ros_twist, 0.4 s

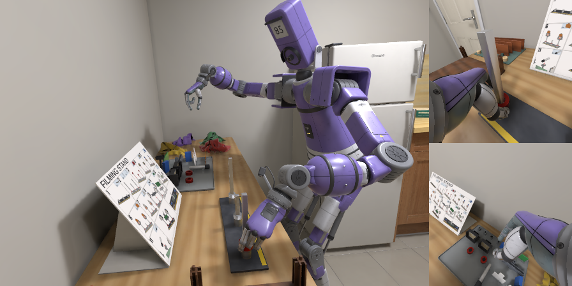R 527 -289 1163, 0 26 -97, 100 0 0, 11, tips 15 28 124, 15 65 125, 6 43 74, -10 41 65. L 537 412 853, 29 -31 -91, -74 -67 0, 19, tips 16 -24 124, 15 -72 125, 7 -44 69, -10 -41 61. Base. Camera 737 929 1283, -24 -94 -25, -96 26 -6

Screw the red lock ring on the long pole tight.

right_twist: {linear: {x: 0.000, y: 0.000, z: 0.000}, angular: {x: 0.00, y: 0.00, z: 0.00}}
right_gripper: {position: 0.011}
right_thumb: {thumb_x: 0.000, thumb_y: 0.000, thumb_z: 0.000}
right_index: {index_x: 0.000, index_y: 0.000, index_z: 0.000}
right_middle: {middle_x: 0.000, middle_y: 0.000, middle_z: 0.000}
right_ring: {ring_x: 0.000, ring_y: 0.000, ring_z: 0.000}
left_twist: {linear: {x: 0.004, y: 0.005, z: 0.000}, angular: {x: -0.01, y: 0.00, z: -1.27}}
left_gripper: {position: 0.005}
left_thumb: {thumb_x: -0.002, thumb_y: 0.018, thumb_z: 0.003}
left_index: {index_x: -0.002, index_y: -0.015, index_z: 0.003}
left_middle: {middle_x: 0.000, middle_y: 0.000, middle_z: -0.011}
left_ring: {ring_x: 0.000, ring_y: -0.003, ring_z: -0.011}
cmd_vel: {linear: {x: 0.000, y: 0.000}, angular: {z: 0.000}}
